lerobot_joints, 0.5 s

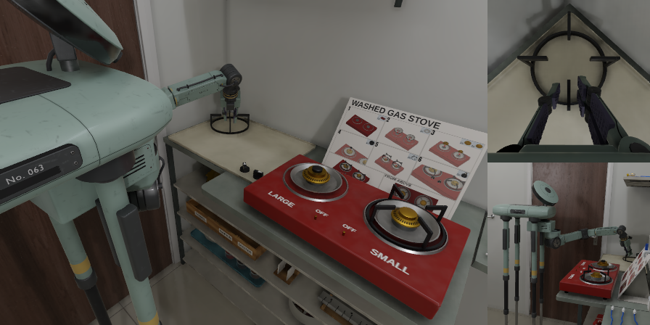R joints -51 97 81 76 -71 -87 119, 900 204 927, 37 27 -89, 60 -80 0, 30. Torso joints 603. Base. Camera -103 -522 1459, 71 46 -53, 55 -83 3
{"j1.pos": -51.4, "j2.pos": 97.4, "j3.pos": 80.6, "j4.pos": 75.8, "j5.pos": -71.0, "j6.pos": -87.5, "j7.pos": 119.4, "grip.pos": 25, "t1.pos": 603.0, "forward.pos": 0.0, "left.pos": 0.0, "turn_left.pos": 0.0}

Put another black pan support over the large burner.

{"j1.pos": -51.7, "j2.pos": 96.2, "j3.pos": 81.2, "j4.pos": 76.7, "j5.pos": -69.9, "j6.pos": -86.8, "j7.pos": 118.7, "grip.pos": 0, "t1.pos": 603.1, "forward.pos": 0.0, "left.pos": 0.0, "turn_left.pos": 0.0}
